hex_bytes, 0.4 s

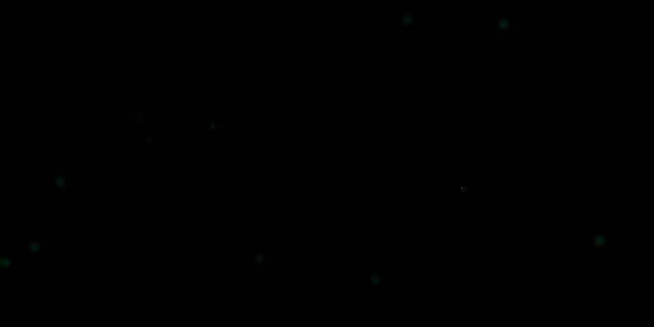R 457 782 890, 0 100 0, -87 0 -49, 80. L -288 525 706, -46 -34 82, -87 0 -49, 0. Camera 2100, -1 56 83, 100 1 0

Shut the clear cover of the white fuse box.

7FD7FF8018008008000007877DE77E800800800FFF
